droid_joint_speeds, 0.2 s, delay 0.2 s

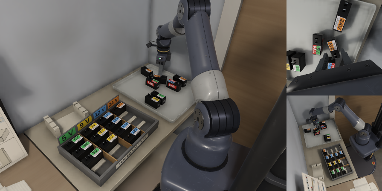R joints 50 55 64 0 62 -64, 418 -432 79, -1 0 -100, 23 -97 0, 42. Torso joints 499. Base. Camera 53 535 705, 35 -71 -62, -89 -46 3

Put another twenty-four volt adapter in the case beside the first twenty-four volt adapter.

[0.00, 0.11, 0.03, 0.00, -0.14, 0.01, 0.62, 0.000, 0.000, 0.000, 0.00]
